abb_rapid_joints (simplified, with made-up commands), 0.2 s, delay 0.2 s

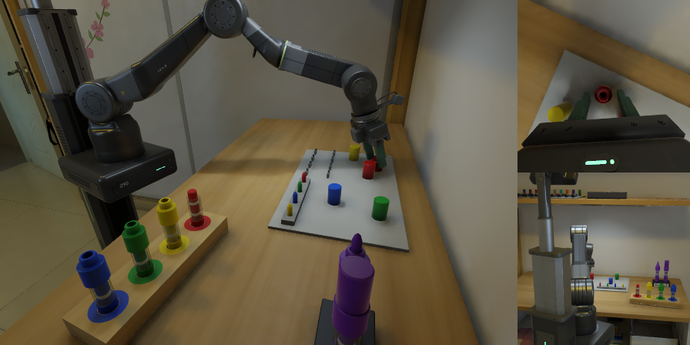R joints -30 70 38 7 53 -19, 760 361 41, 23 25 -94, 73 -69 0, 50. Torso joints 404. Base. Camera 934 -409 370, -55 71 -44, 81 59 -5
MoveAbsJ [-30.4,69.9,38.0,6.8,53.0,-19.4], v10, fine, tool0;
g_MoveTo 49.7;
Set_torso [403.5];
Set_base [0.0,0.0,0.0];

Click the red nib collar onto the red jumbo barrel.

MoveAbsJ [-30.5,71.5,36.9,6.8,52.4,-19.4], v40, fine, tool0;
Set_base [0.1,0.0,0.0];
